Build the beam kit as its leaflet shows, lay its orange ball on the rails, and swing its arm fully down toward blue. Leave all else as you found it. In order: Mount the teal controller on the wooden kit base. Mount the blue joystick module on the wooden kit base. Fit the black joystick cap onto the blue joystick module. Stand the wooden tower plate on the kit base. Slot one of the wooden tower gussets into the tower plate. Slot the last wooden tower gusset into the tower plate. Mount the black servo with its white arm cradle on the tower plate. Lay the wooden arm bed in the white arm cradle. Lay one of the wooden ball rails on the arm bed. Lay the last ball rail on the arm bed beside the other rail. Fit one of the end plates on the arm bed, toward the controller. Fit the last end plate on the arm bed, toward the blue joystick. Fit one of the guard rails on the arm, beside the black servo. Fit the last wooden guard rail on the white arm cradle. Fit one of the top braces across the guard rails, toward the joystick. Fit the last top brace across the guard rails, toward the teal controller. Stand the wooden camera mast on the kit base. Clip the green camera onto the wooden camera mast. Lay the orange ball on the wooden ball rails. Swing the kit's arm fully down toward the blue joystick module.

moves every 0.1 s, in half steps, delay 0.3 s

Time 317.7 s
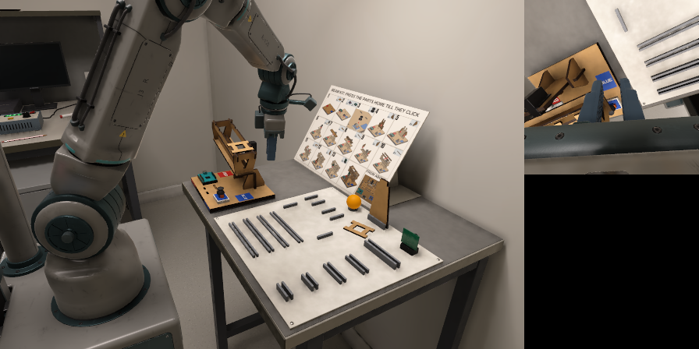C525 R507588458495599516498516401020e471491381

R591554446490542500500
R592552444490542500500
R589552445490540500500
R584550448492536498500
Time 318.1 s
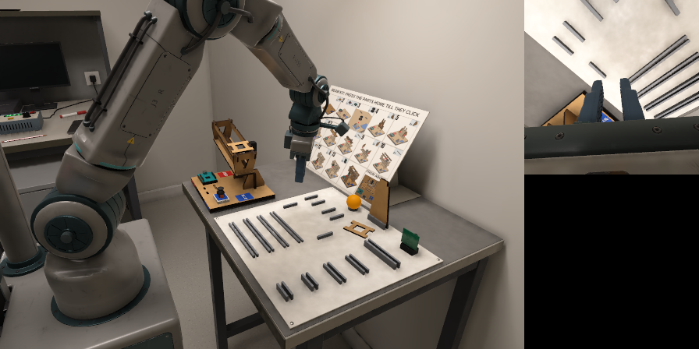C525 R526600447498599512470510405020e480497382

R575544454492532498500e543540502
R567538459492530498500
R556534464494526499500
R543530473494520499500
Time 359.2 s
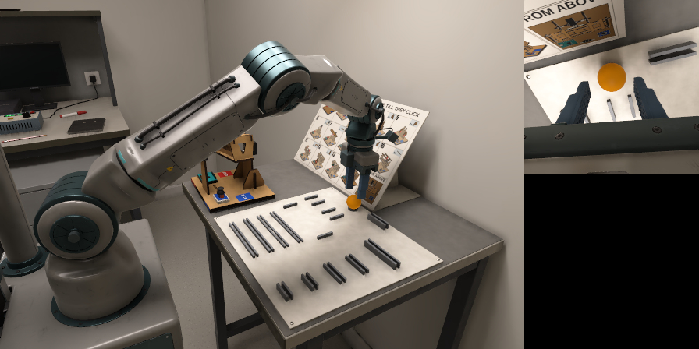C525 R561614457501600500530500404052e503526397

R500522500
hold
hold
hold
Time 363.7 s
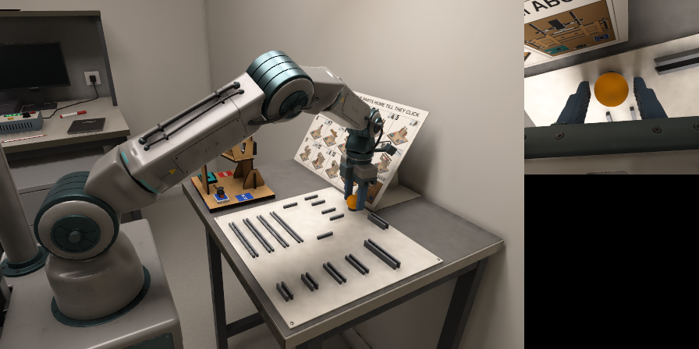C525 R561621457500600500530500404051e504529398

hold
hold
R500490500
R500472500
R491450504499498498500
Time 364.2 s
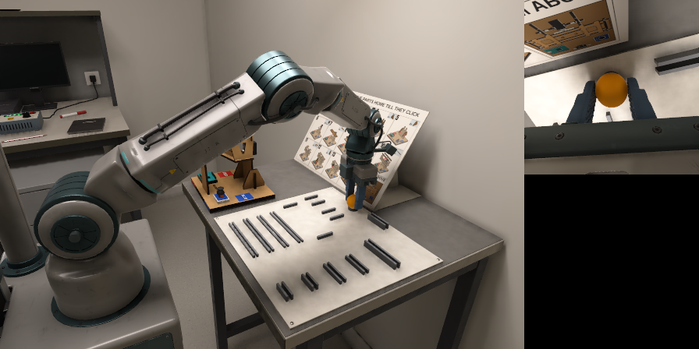C525 R561621457500600500530500404037e504529398

R475434510
R451428523496496499500
R426432534494496499500
R408438542494496499500e452444513
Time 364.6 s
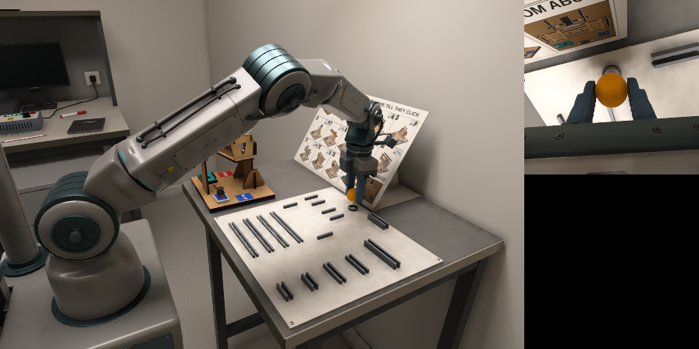C525 R559612458501600500530499405037e501524398

R401442544494498499500e450446513
R401442544494498499500e449452515
R401444544494496499500
R401444546494496499500
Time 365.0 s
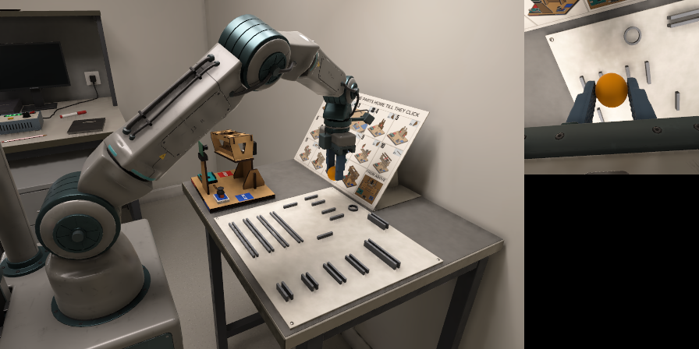C525 R542599466503600496533495406037e492513400

R401442546494496499500
R401444544494496499500
R401444544494496499500
R401444544494498499500
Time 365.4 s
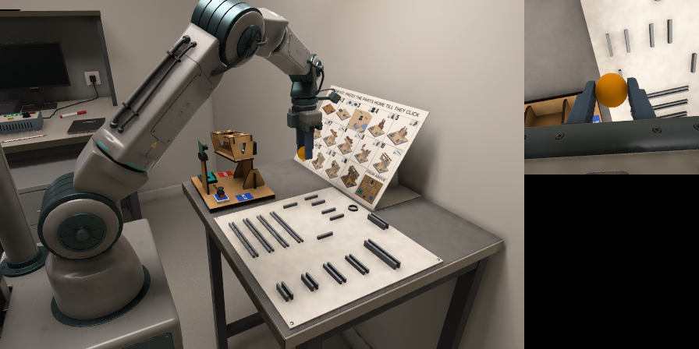C525 R522588475504600492535491407037e481505404

R401444546494498499500
R401444546494496499500
R403444545494496499500e462494528
R405448543494496499500e466498529
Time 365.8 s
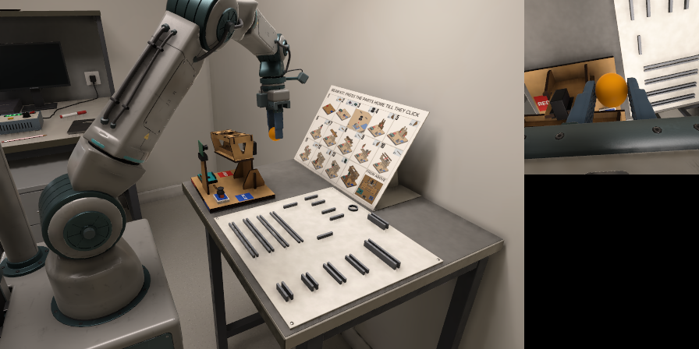C525 R502577484506599488537487408037e471500409

R410452540494498499500e468502531
R418474534496498499500e470504530
R433506523496498499500
R456534510496498499500
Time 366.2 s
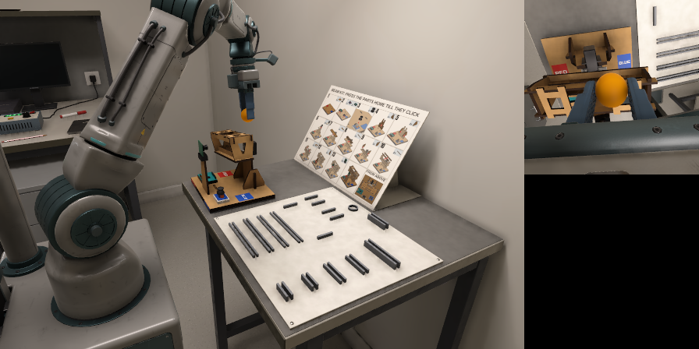C525 R483566493508599485539483409037e464499415

R480546499496498499500
R493544494
R500534492
R503520495
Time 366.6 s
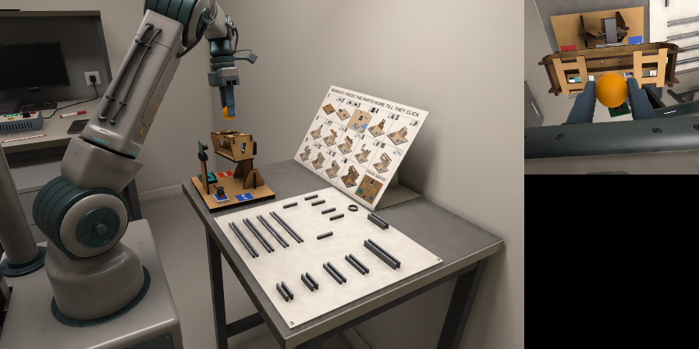C525 R473570496509598482540480410037e461500419

R503510497
hold
hold
hold
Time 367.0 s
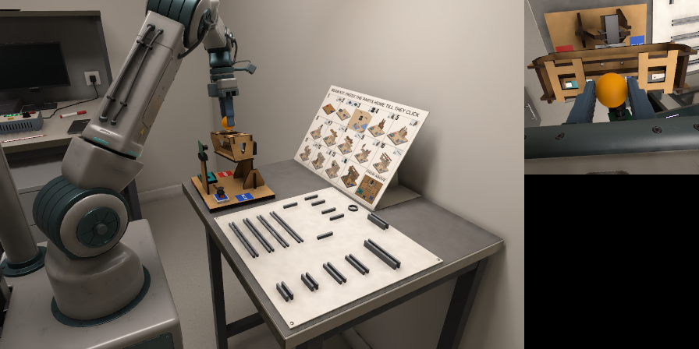C525 R473575494509598482540480410037e461501419

R500512498
R503526495
R504540493
R504544491
R504546491
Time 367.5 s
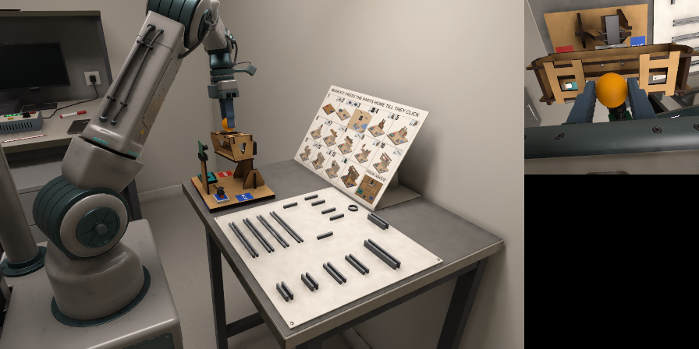C525 R473578494509598482540480411037e462501419

R504542491
R504534493
R501524494
hold
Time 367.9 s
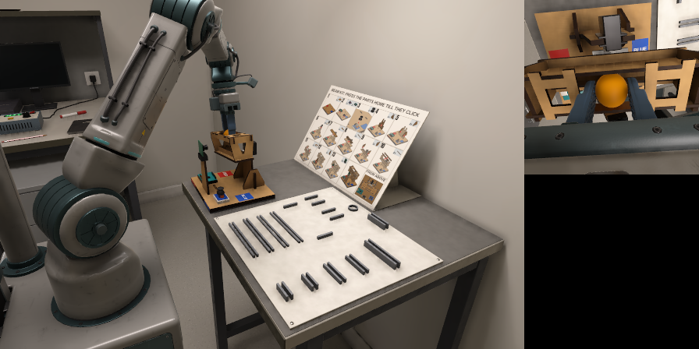C525 R474587492509598482540480410037e463502420

hold
hold
hold
R500500500
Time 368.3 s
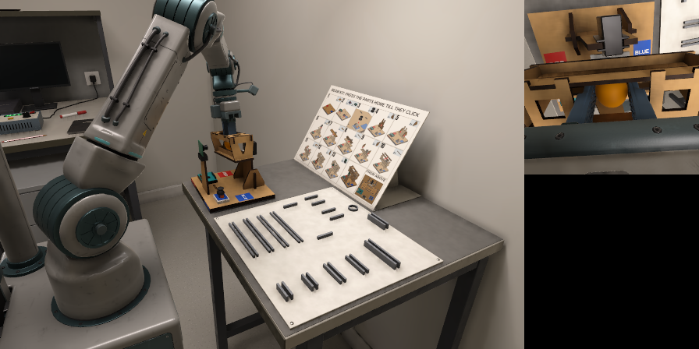C525 R474590492509598482540480410037e464502420

R500500500500500500505
hold
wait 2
R500492502
R499480504e503500497
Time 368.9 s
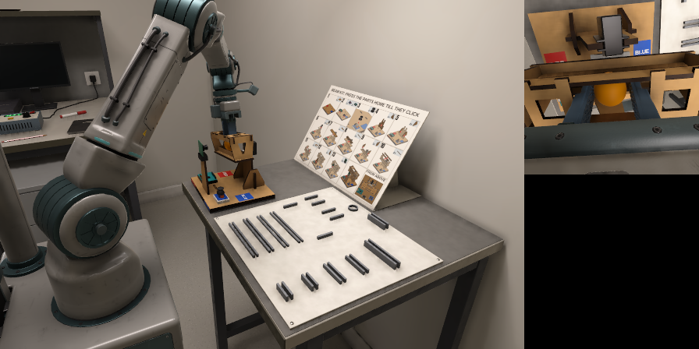C525 R474590492509598482540480410042e464502420

R496462507
R495444511
R500438500
R509448478
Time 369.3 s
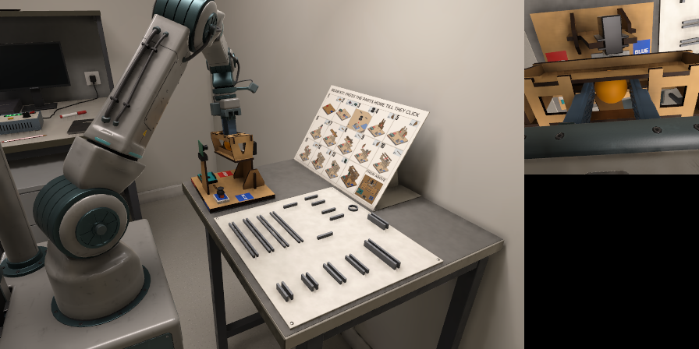C525 R474586493509598482540480410042e464502419

R521462454
R526474442
R524486444
R522494452
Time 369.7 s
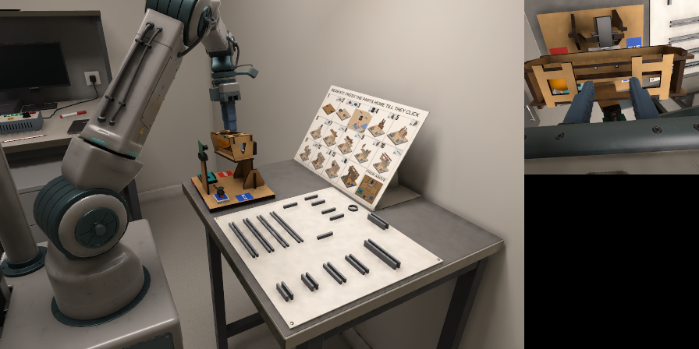C525 R476576489509598482540480410042e462498415

R517502465
R509510478
R504512491
hold
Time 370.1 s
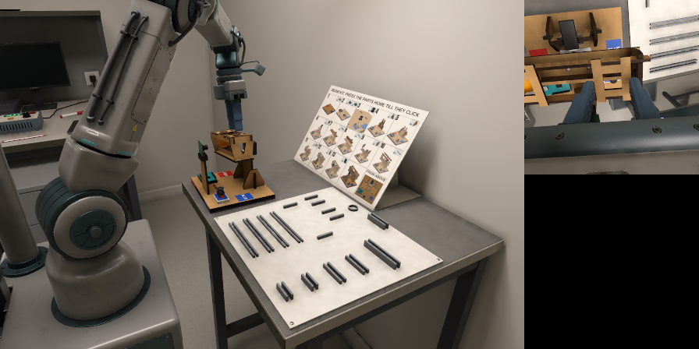C525 R480574479509598482540480410042e460493407

R500502500500498500500
hold
hold
R500504498
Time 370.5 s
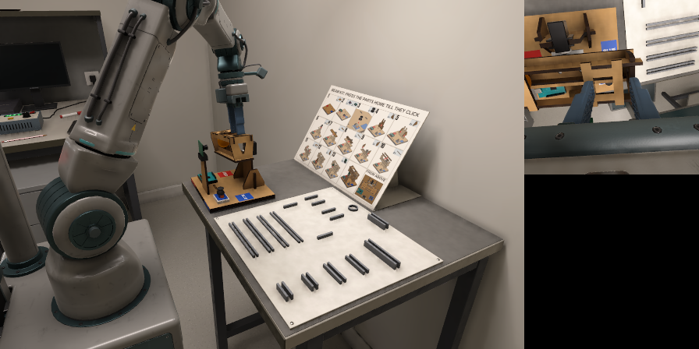C525 R481576478509598482540480411042e460493406

R501508496
R501510494504500501500
R502510492509500504500
R504510491515500508500
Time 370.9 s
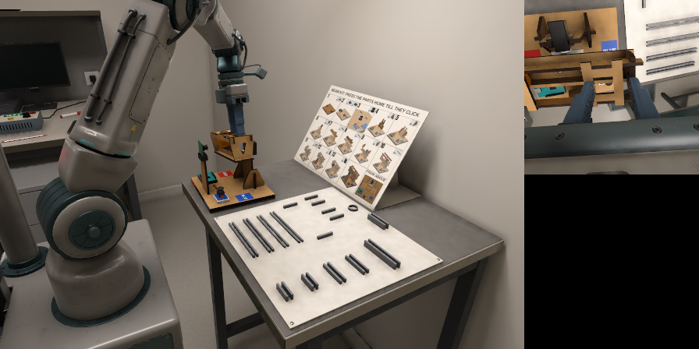C525 R481577478509598482541480411042e460493406

R507512487517500508500
R507514487520500509500
R505514487522502509500e504486456
R505516487524502512500e504488456
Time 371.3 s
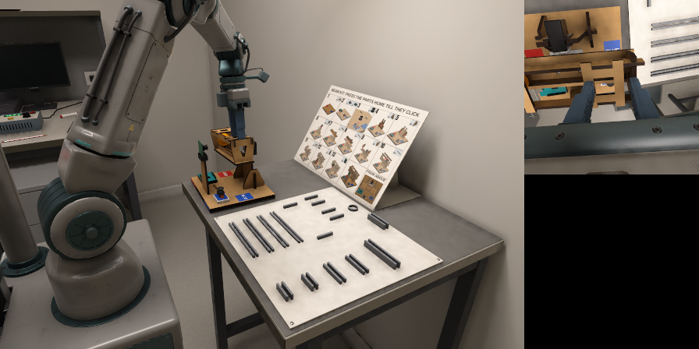C525 R481579476505599491541489410042e460491401

R507516487524500512500e503488460
R505516489522500509500
R504514491519500509500
R504512491515500508500
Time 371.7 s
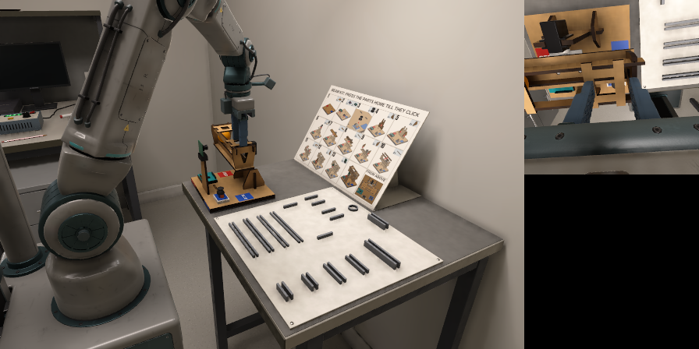C525 R482582474497600507541507409042e461488393

R503510495513500505500
hold
R500504498
R500504500500498502500
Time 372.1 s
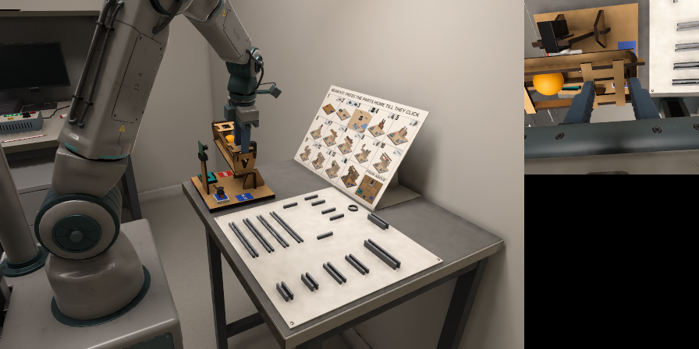C525 R483584472493598519540520411042e461487387

hold
hold
hold
R500498500500500500529
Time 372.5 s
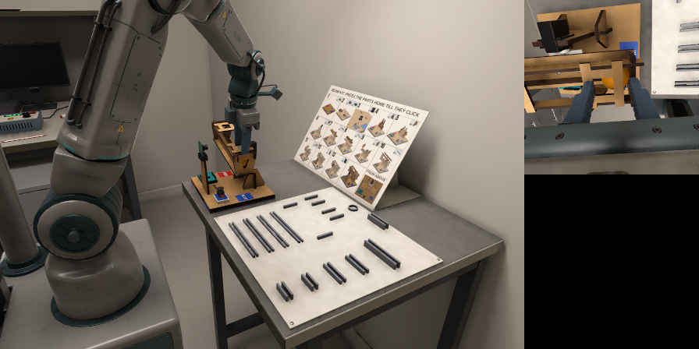C525 R483584472491598520541522411041e461487387

R500490498
R501476496498500500500
R502460492
R504444493491500496500
R506432491485500492500
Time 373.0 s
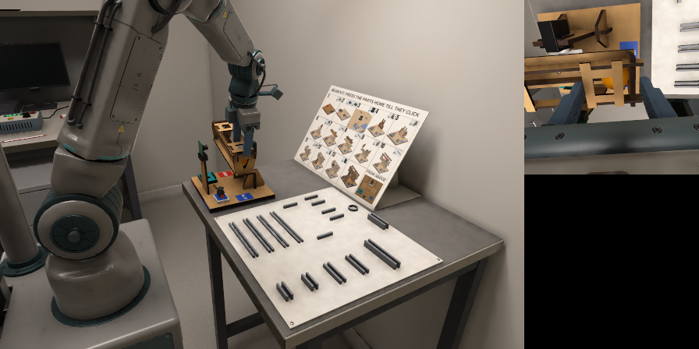C525 R483583472491598520541522411070e460486386

R503430495481500491500
R503434495483500492500
R503442497485500494500
R500450498487500495500
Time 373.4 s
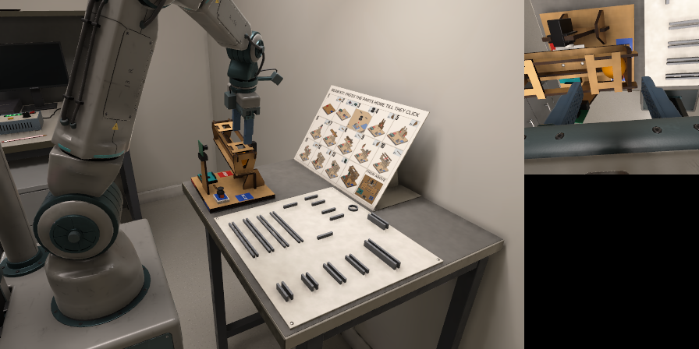C525 R484572470495599513541514410070e455484386

R500462498491500496500
R500472498493500496500
hold
R500496500
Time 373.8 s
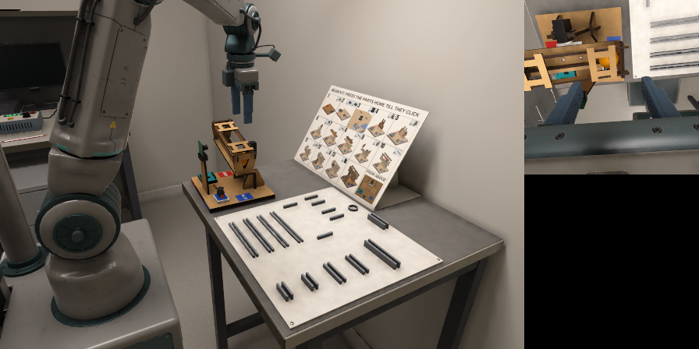C525 R484560469499600503542503409070e453484387

R500500500
hold
hold
hold
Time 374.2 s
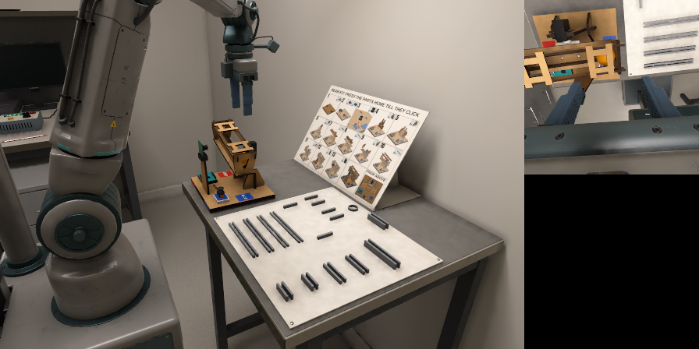C525 R484558469500600501542501409070e453484388

hold
hold
hold
hold
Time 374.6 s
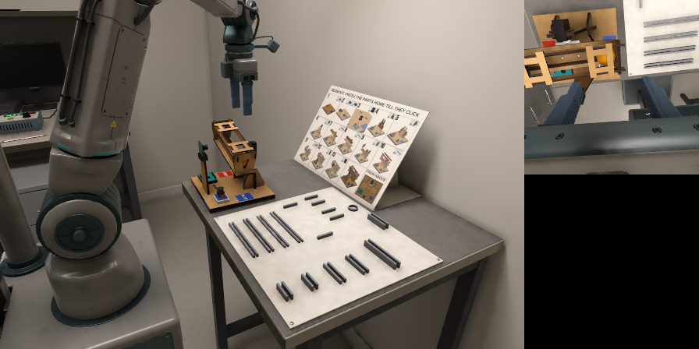C525 R484558469500600501542501409070e453484388

hold
hold
hold
hold
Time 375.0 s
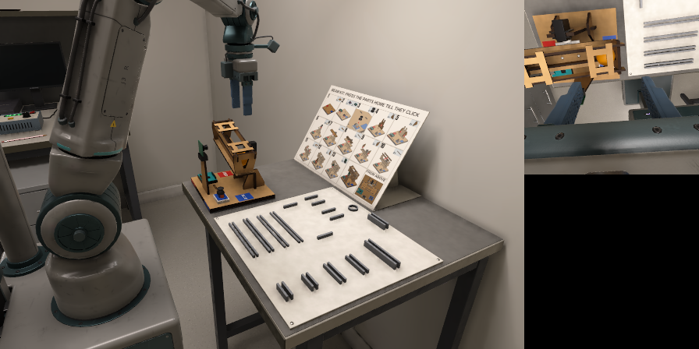C525 R484558469500600501542501409070e453484388

done
